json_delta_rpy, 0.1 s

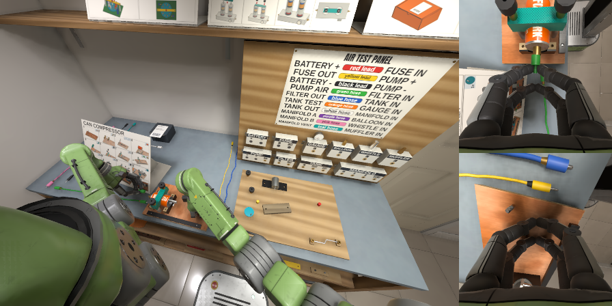R 364 217 33, 0 0 -100, -97 -23 0, 0, tips 18 -5 146, 18 8 146, -18 6 146, -18 -7 146. L 366 513 98, 7 -44 -89, -100 2 -9, 3, tips 18 9 146, 18 -10 147, -18 -6 145, -18 5 145. Base. Camera 109 21 750, 65 15 -74, 23 -97 0

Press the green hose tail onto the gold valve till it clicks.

{"right": {"position": {"x": -0.4, "y": 0.0, "z": -1.7}, "thumb": {"thumb_x": 0.1, "thumb_y": 5.2, "thumb_z": -2.7}, "index": {"index_x": 0.0, "index_y": -6.8, "index_z": -3.4}, "middle": {"middle_x": 0.0, "middle_y": -7.2, "middle_z": -3.9}, "ring": {"ring_x": 0.0, "ring_y": 7.5, "ring_z": -4.0}}, "left": {"position": {"x": 0.8, "y": -0.6, "z": -12.4}, "grip": 0.00}}
